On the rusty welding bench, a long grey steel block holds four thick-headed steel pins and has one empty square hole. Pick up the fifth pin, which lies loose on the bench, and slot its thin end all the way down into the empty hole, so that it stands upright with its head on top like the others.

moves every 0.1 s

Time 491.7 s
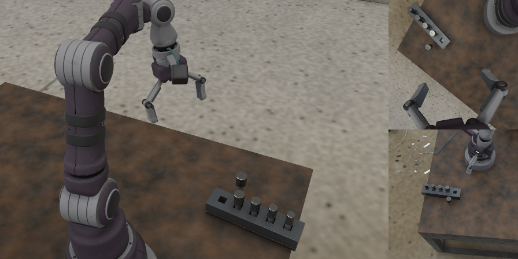C540 R492607391513599497417510446092e466561352

R500500500500500500494
R504505501499499498500
R509512503496498495489
R516521505493495490500
R522527506490493487493
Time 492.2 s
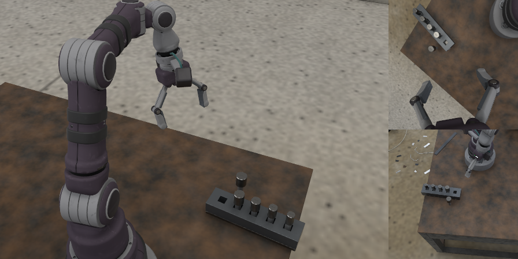C540 R495612392520598493419512443080e467562354

R525529505488491484500
R525529504487490484491
R524527503487489484500
R524525502488488484492e503514521
R522523502488487485500
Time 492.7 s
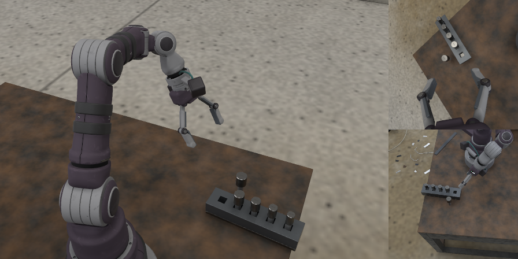C540 R505623393543588481432518429064e467567364

R521522501487486485492
R519522500487486486500
R517522500487485487492e502515516
R515522500487485488500e503515515
R514523500487484488491e503516515
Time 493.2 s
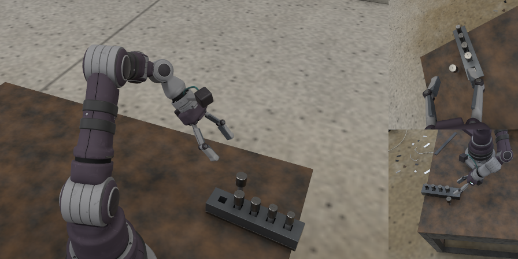C540 R513632393563574477451514414051e468573371

R513524500487484489500e502518516
R512526500487484490491e501519516
R510525501488485491500e501520515
R508523501490486492500e502519513
R505519501492488494500e503517510
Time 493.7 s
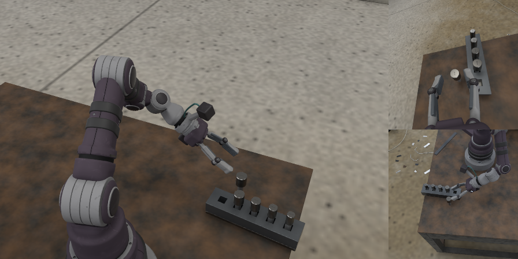C540 R517641394576562479470505405040e468581377

R503515501494491496500e503513507
R502510501496494497500e503509505
R501506500
hold
hold
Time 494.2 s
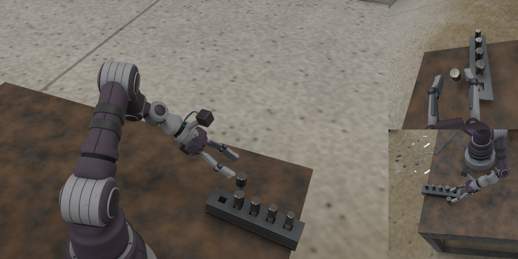C540 R518646394580557483479500402040e470584379

R500500500
hold
R501502500
R506510499
R511518497
R514523496
R514523496
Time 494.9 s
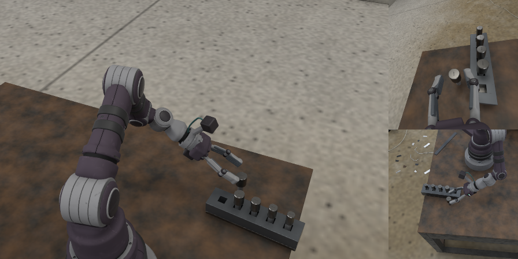C540 R521650393580557482478500402040e471588381

R511519497
R508514499
hold
R502503500
hold
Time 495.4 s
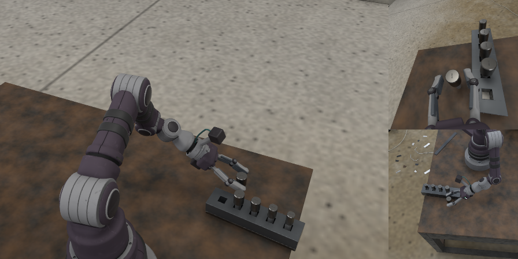C540 R524656393580557482478500402040e473592382

R500500499500500500460
R500500500
hold
hold
hold
